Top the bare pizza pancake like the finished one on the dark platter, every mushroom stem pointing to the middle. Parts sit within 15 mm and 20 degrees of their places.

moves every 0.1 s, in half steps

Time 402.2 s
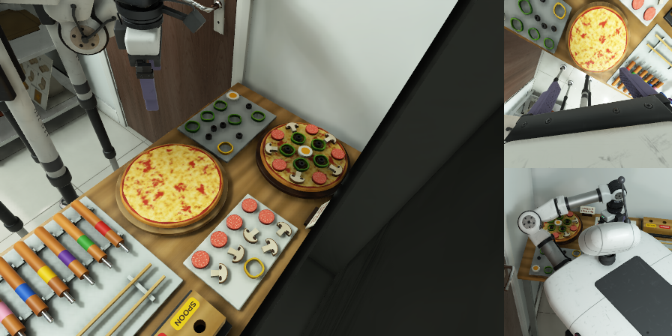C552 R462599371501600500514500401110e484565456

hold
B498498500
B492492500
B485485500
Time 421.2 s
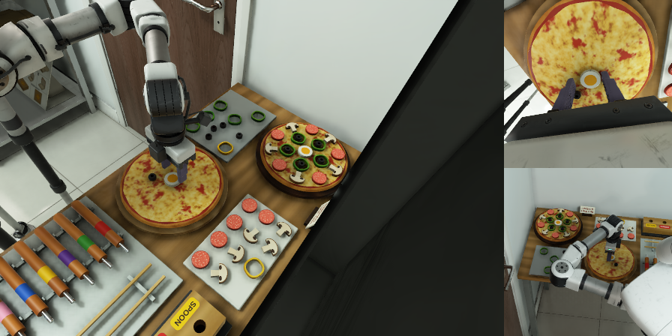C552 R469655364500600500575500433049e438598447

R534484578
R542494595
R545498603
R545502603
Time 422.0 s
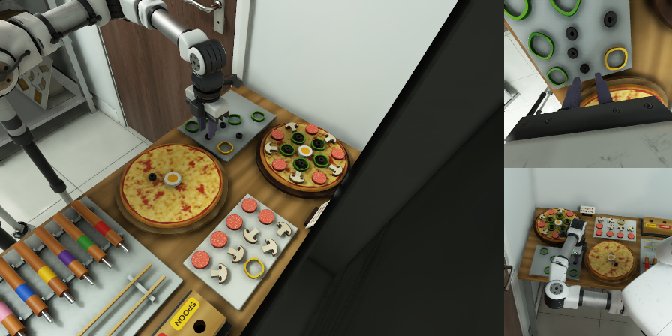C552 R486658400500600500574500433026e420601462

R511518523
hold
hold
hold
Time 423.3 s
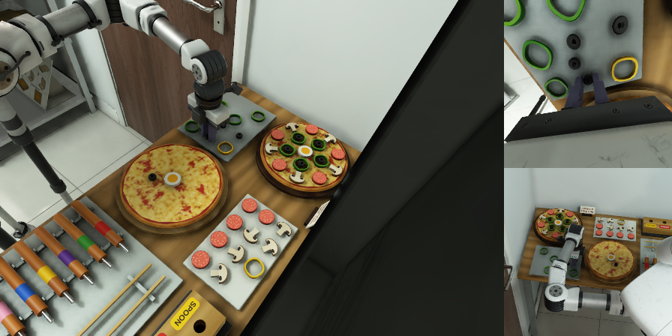C552 R486665402500600500575500433018e419605463

hold
hold
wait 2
R500486500e500502500
R500470498
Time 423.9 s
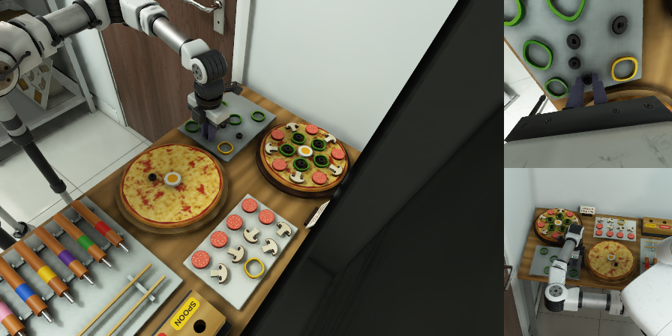C552 R486664402500600500574500433017e419605463

R496452482
R491442459
R482452424
R477472396
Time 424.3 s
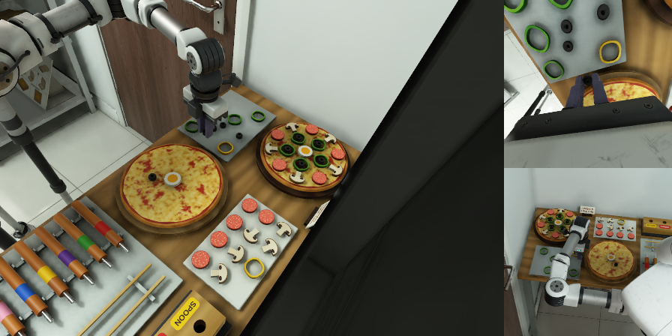C552 R484653393500600500575500433017e423599460

R476490390
R477502396
R481508416
R486510439
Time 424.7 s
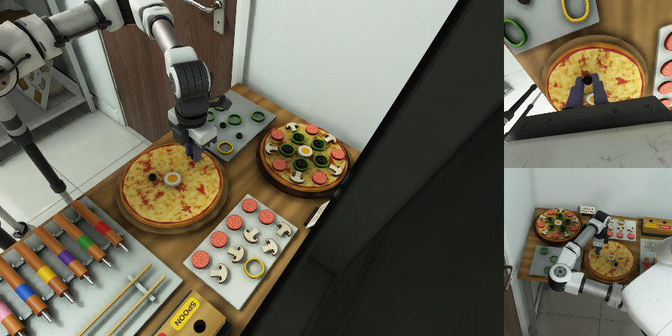C552 R479653371500600500575500433017e435597450

R492508469
hold
R500500500
hold
R500502500
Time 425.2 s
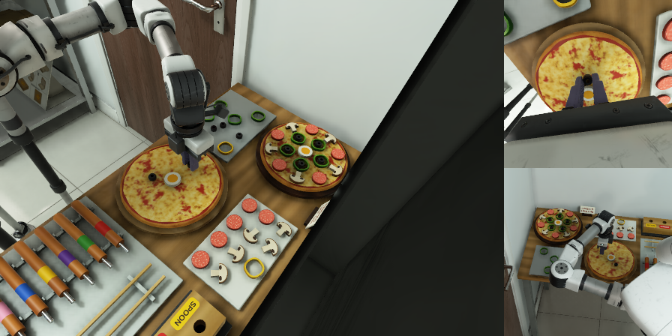C552 R478654367500600500575500433017e437598448

R502514500
R502528502
R500528500
R500520500500500500509
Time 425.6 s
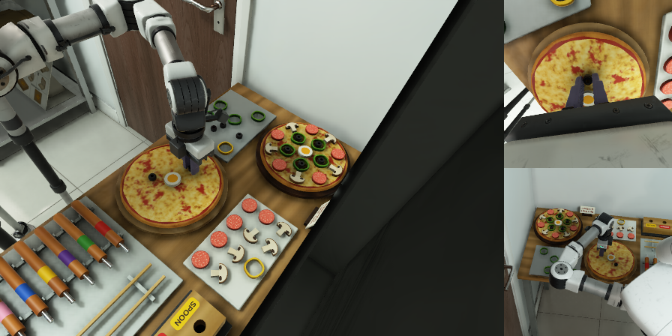C552 R478658367500600500575500433017e437600448

R500510500
R500506500
hold
hold
